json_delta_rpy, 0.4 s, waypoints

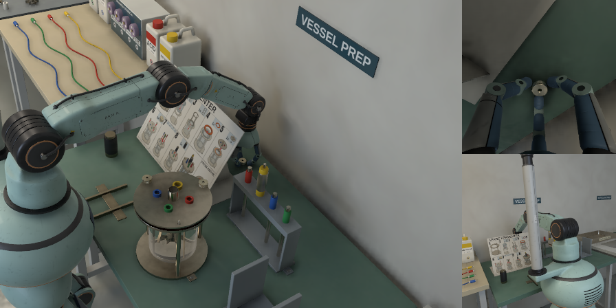R 670 36 795, 0 1 -100, 97 24 0, 31, tips 0 -22 147, 21 12 147, -21 12 147. Base. Camera -228 -1088 2036, 46 61 -65, 84 -54 8

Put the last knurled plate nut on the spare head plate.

{"arm": {"position": {"x": 0.4, "y": 0.0, "z": -0.6}, "rotation": {"roll": 0.0, "pitch": -0.1, "yaw": 0.0}, "grip": 0.13, "thumb": {"thumb_x": 0.0, "thumb_y": 8.1, "thumb_z": 0.0}, "index": {"index_x": -5.8, "index_y": -3.5, "index_z": 0.0}, "middle": {"middle_x": 5.7, "middle_y": -2.9, "middle_z": 0.0}}, "base": {"forward": 0.0, "left": 0.1, "turn_left": 0.0}}
